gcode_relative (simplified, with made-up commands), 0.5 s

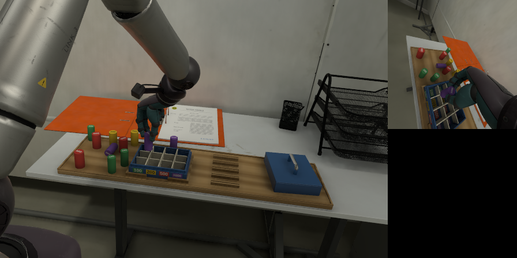R 578 -162 129, 1 0 -100, 80 60 1, 16, tips 15 31 125, 24 62 126, 6 62 126, -10 41 58, -21 40 52. Base. Camera -205 -222 538, 90 -7 -44, -4 -100 8

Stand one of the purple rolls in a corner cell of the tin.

G91 G1 X-18.9 Y-66.9 Z-7.3 A-0.2 B-0.4 C0.0 S1.6
M100 (ring) 0.5 1.3 -1.4
